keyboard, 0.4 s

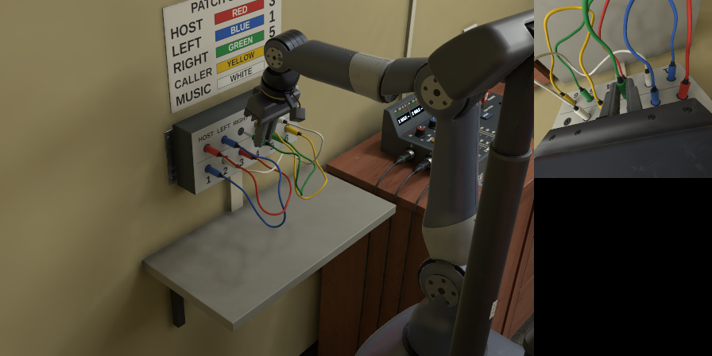R -10 704 1274, -21 95 21, -69 1 -73, 13. Camera 953, 0 53 85, 100 0 0

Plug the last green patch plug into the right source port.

> a11 f2 w13 q1 x13
